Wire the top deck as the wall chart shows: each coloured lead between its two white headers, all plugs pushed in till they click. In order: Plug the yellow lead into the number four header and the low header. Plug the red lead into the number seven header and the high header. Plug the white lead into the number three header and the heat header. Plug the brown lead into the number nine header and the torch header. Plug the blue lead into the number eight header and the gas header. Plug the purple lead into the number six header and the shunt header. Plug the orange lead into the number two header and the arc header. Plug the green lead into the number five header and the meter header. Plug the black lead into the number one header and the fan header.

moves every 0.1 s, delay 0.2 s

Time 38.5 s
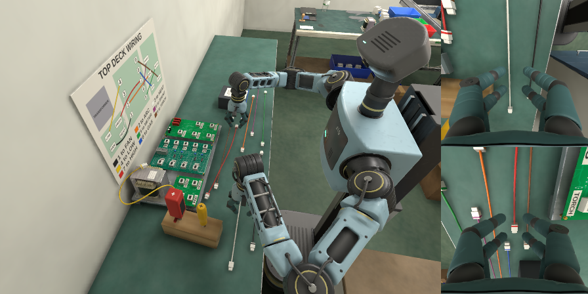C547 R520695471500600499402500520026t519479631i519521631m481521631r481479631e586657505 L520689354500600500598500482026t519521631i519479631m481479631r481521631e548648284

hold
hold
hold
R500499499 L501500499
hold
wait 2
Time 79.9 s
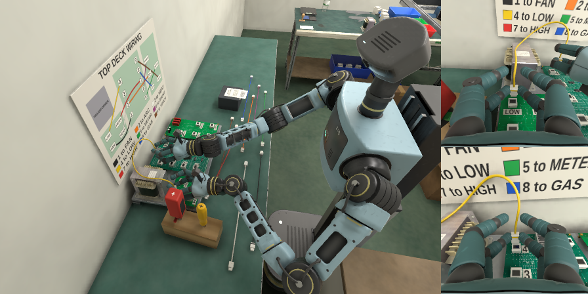C547 R438679410405526514516506599017t519484631i519516631m481513631r481489630e556666442 L460679370406526521520495598018t518517631i519483631m481487630r481511631e555675296

R501499501 L501499501
hold
hold
hold
hold
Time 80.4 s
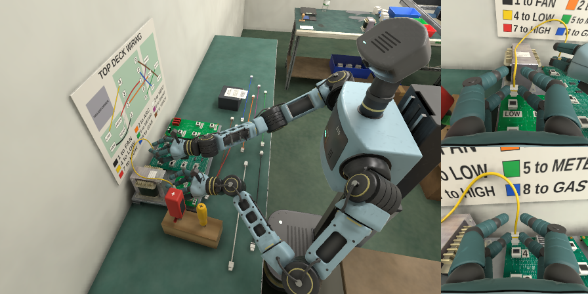C547 R437679410405527514516506599017t519484631i519516631m481513631r481489630e556666441 L460679370406526521520495598018t518517631i519483631m481487630r481511631e555675296

R503504501 L501504501499499497500
R504509501 L501509501498498493500e498503508
R505513501 L501513501497497491500e497505511
R505513501499500501500 L502513501496498491500e498506511
R504510501 L501510501
R501507500 L500507501
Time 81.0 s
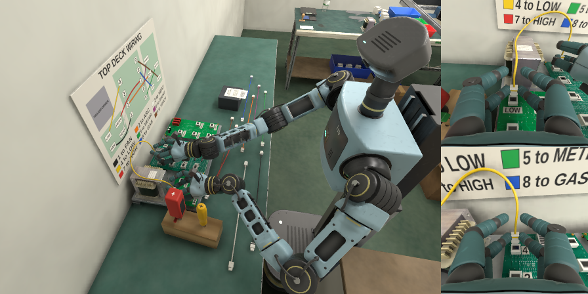C547 R438683410405526514516506599017t519484631i519516631m481513631r481489630e557668442 L460683370408535517517496598018t518517631i519483631m481487630r481511631e554677299

R500504500 L500504501
R499503501 L500503501
R500502501 L500502501
R501502502 L500502501
R502502501 L502502501
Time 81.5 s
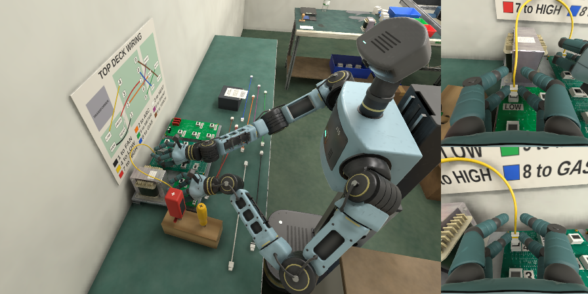C547 R438685410404526514516507599017t519484631i519516631m481513631r481489630e557667441 L459686370409537517517497599018t518517631i519483631m481487630r481511631e554677300

R504502501 L503502500
R504502501 L503502500
R505502501 L503502500
R505502501 L504502500
hold
